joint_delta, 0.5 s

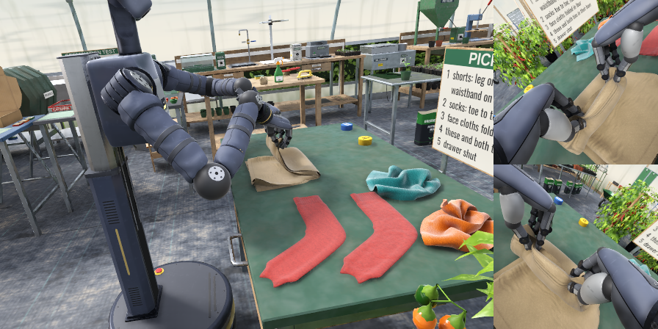R joints 40 31 -46 120 36 -79 43, 503 -45 935, 3 23 -97, 93 35 11, 0, tips 16 44 123, 23 58 127, 2 49 124, -12 47 122, -27 49 109. L joints 62 47 -71 120 48 -58 52, 503 73 935, 1 -23 -97, -90 42 -11, 0, tips 19 -40 124, 22 -55 127, 7 -50 126, -13 -47 122, -28 -49 110. Torso joints 687. Base. Camera 303 -1133 1317, 7 92 -38, 99 -11 -9

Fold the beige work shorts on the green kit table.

R378539478555377602524500t504534480i496473488m503491494r500500500l500501500 L382534488552321571566500t501464480i497527488m498512493r500499500 B500500500
